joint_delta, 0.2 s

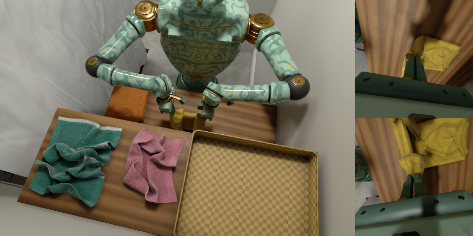R joints 91 37 -85 122 -128 98 -36, 410 -79 176, 6 20 -98, 100 0 6, 5. L joints 106 31 -101 119 115 -88 24, 411 71 177, 6 -11 -99, 100 0 6, 3. Torso joints 300. Base. Camera 843 47 1202, -36 -9 -93, -17 99 -3

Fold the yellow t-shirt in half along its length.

R481500494515502498517502 L486501491516499509510497 B500500500
